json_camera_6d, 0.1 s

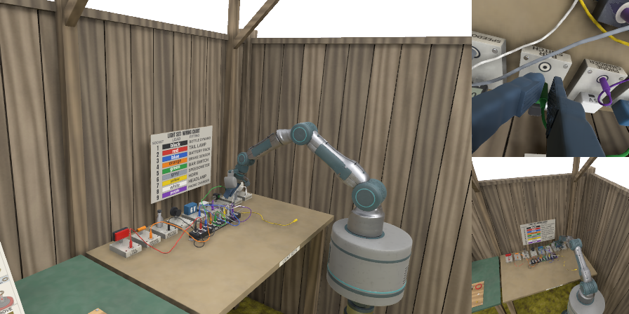R -52 219 2042, -43 83 34, -56 5 -83, 10. Base. Camera 1619, 5 -97 -23
{"arm": {"position": [-0.052, 0.219, 2.042], "rotation": [0.708, 0.549, -0.444, -0.557, 0.047, -0.829], "gripper": 0.010}, "base": [0.000, 0.000, 0.000]}

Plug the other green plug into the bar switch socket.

{"arm": {"position": [-0.055, 0.233, 2.048], "rotation": [0.705, 0.552, -0.445, -0.557, 0.043, -0.830], "gripper": 0.006}, "base": [0.000, 0.000, 0.000]}
